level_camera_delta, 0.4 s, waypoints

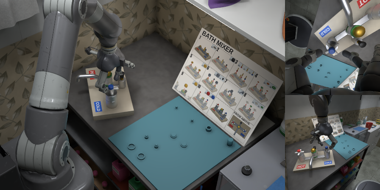R -123 1195 1265, -1 100 0, 47 1 88, 60, tips 0 -42 166, 30 124 157, 0 41 169, -30 125 157. Base. Camera 1343, 0 71 71, 100 0 0

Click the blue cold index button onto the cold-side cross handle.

R506433463500500500501t500499500m500500500r500499500 B500500500
